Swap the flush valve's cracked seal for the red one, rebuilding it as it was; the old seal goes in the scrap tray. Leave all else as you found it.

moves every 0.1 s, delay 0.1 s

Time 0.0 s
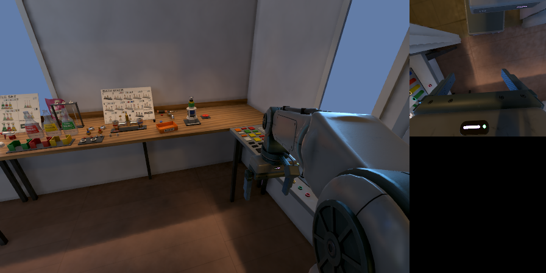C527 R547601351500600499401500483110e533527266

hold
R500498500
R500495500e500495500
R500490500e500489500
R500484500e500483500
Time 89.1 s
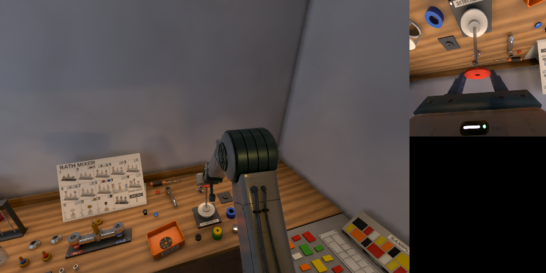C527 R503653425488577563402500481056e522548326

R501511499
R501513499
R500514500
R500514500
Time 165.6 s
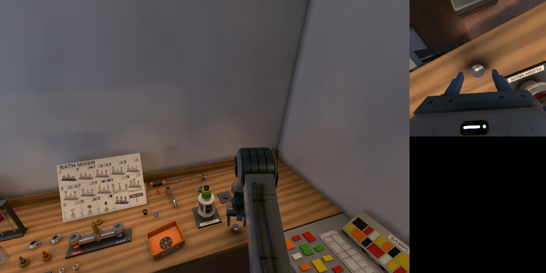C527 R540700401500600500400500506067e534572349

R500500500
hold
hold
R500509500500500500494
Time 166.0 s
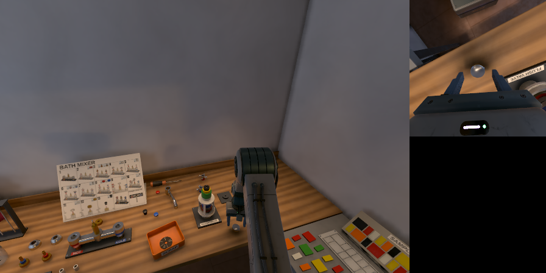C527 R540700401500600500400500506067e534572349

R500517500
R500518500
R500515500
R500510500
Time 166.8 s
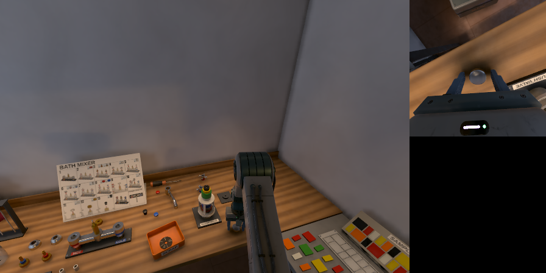C527 R540708401500600500400500506061e534577352

R501501500500500500466
hold
hold
hold
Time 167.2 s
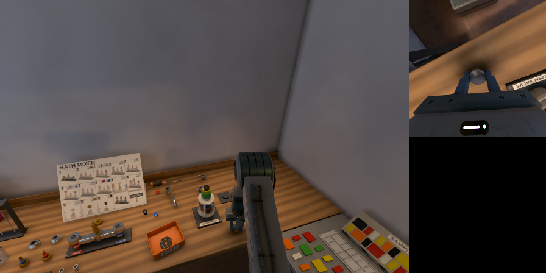C527 R540708401500600500400500506036e534577352

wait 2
R499490500
R498477500500499500500
R494463503500498500500
R489455506500498500500
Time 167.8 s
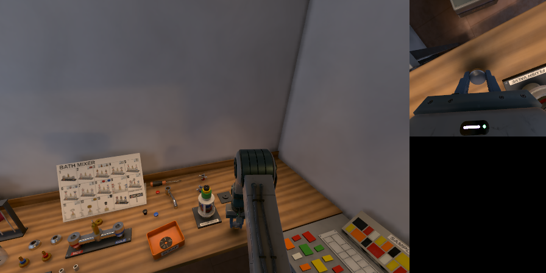C527 R539698402500600500400500504036e533571348

R483452510500497500500
R479452512500495500500
R476454514500495500500
R474456516500495500500
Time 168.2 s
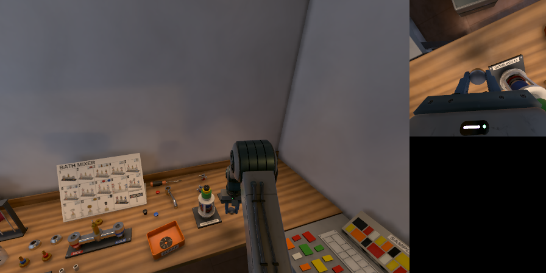C527 R529675408500600500400500498036e529561341

R472458517500494500500
R470460518500494500500
R468462518500494500500
R466464519500494500500
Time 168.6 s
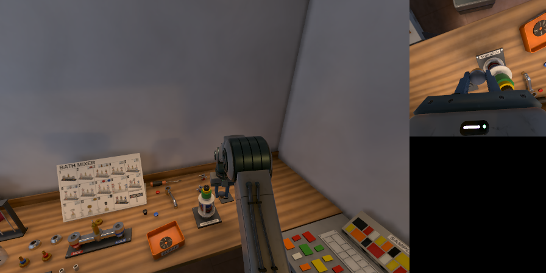C527 R518659414500600500401500490036e523559338

R466470520500494500500
R469478518500495500500
R477492513500496500500
R487503508
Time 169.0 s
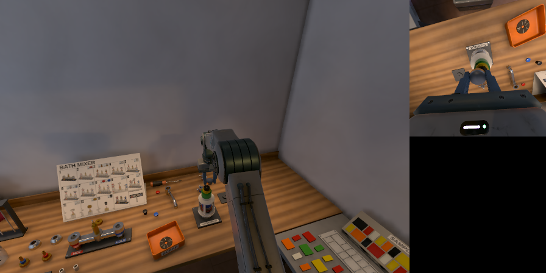C527 R505649422500600500402500482036e518562340

R495508504
R499506502
R500504500
hold
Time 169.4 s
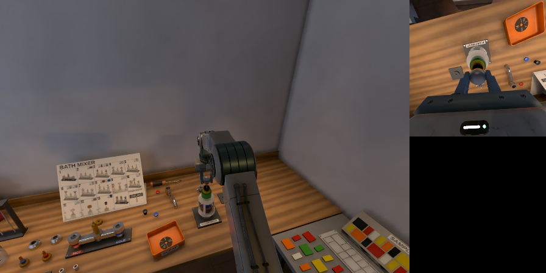C527 R503651423500600500402500482036e518564341

hold
hold
R500504499
R500506500
R500507500
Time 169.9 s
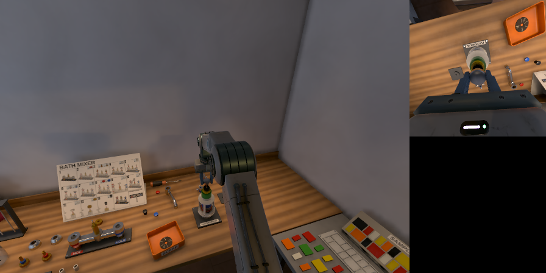C527 R503653423500600500402500482036e517564342

R500507500
R501506500
R500505500
hold
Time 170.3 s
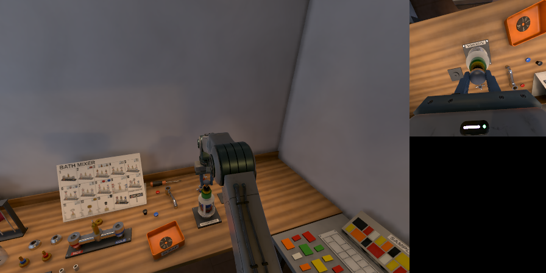C527 R503655423500600500402500482036e517565342

hold
hold
R501505500
R501510500
R500513500
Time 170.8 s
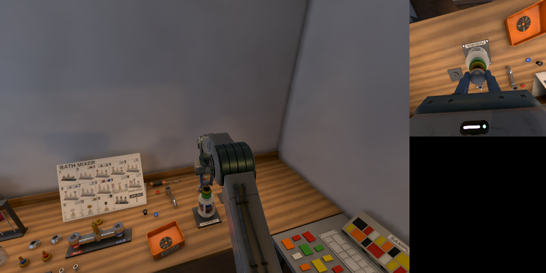C527 R503656423500600500402500482036e517565343

R500517500
R500519500
R500520500
hold
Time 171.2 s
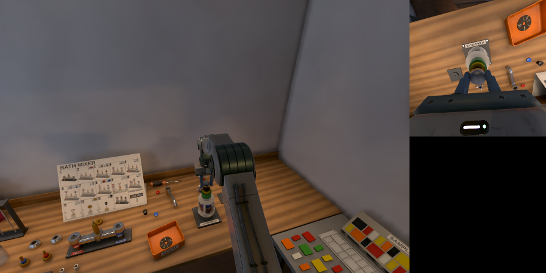C527 R503656424500600501402500482036e517566344

hold
R500515500
R500510500
R500506500
R500502500
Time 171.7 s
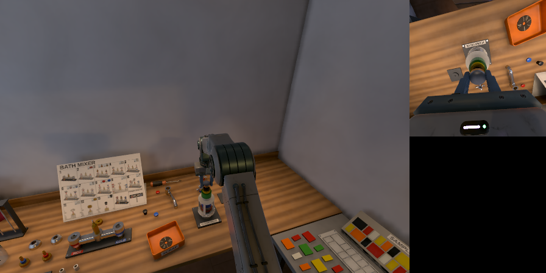C527 R503656423500600501402500482036e517565343

R500500500
R500499500
hold
hold
R500500500499499500530
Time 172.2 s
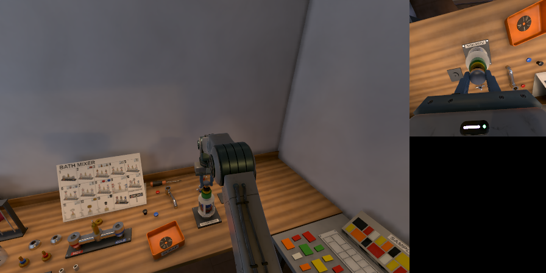C527 R503656423500600500402500482036e517565342

R500499500499499500540
R501491499500500500540
R501483499
R500477498
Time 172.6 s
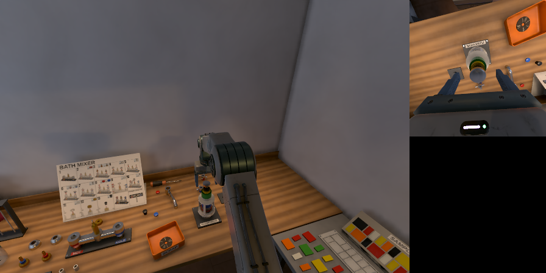C527 R503652423500600500402500481085e518564341

R500476497
R501473495
R502471491
R503474489
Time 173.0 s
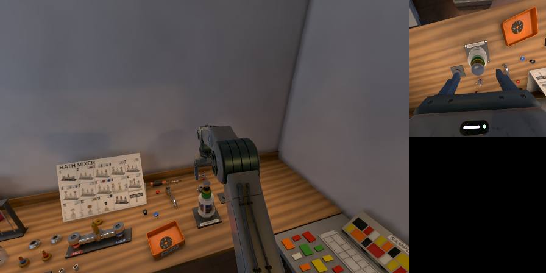C527 R504638420500600500402500481085e519558337

R503479487
R502482487
R502483486
R502489491
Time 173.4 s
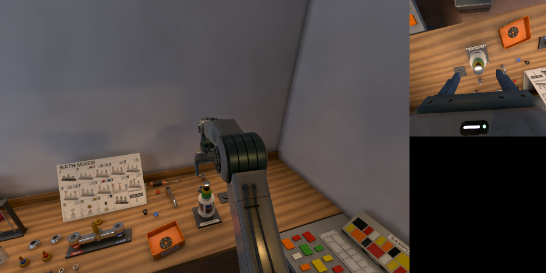C527 R505631415500600501402500481085e520552331

hold
hold
hold
hold
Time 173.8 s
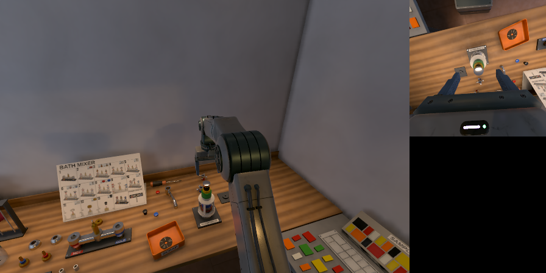C527 R505630414500600500402500481085e520552330

hold
hold
hold
hold
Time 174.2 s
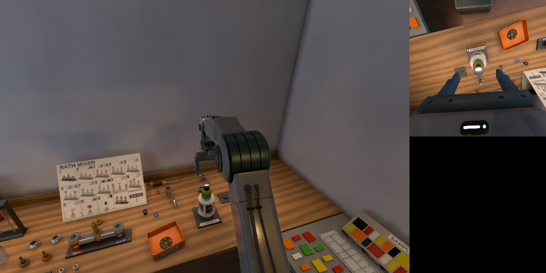C527 R505630414500600500402500481085e520552330

hold
hold
hold
hold
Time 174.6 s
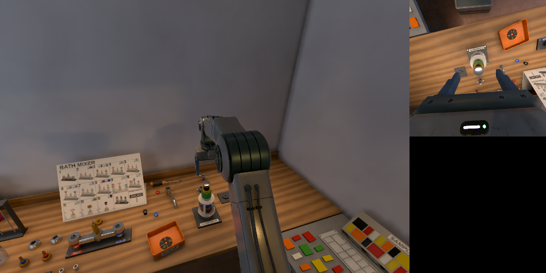C527 R505630414500600500402500481085e520552330

done
